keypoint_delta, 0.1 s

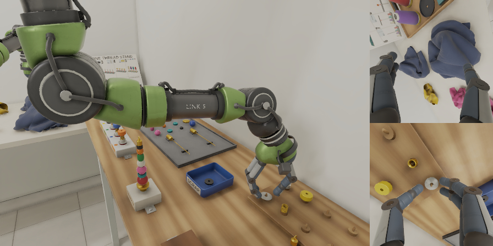R 209 382 452, -2 100 0, -100 -2 3, 32, tips 0 -25 145, 12 24 146, -12 24 147. L -645 270 1029, -5 83 56, -10 55 -83, 126, tips 0 75 145, 12 -74 147, -12 -74 147. Base. Camera 419, 0 40 92, 100 -1 0

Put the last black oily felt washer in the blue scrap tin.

R498487500496499501505499500t500500500i500500500m500501500 L500500500500500500500500500 B500500500
